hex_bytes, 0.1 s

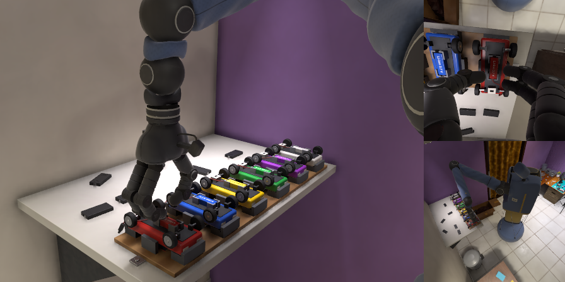R -80 346 628, 1 100 -1, -60 0 -80, 31, tips 0 -28 158, 15 25 160, -15 26 160. Base. Camera 1231, 1 31 95, 100 -3 0

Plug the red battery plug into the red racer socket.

71B83279F8007FE81CCC1800800800800800800800800800800800800
